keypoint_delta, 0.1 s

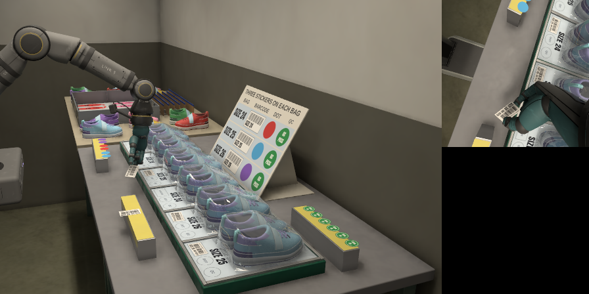R -248 434 1198, -11 63 -77, 9 78 63, 11, tips 12 23 104, 13 56 105, 6 36 62. Base. Camera 505, 0 30 95, 100 -1 0

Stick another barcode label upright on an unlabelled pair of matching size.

R465504520567504505555497499t500499500i500501501m500500499
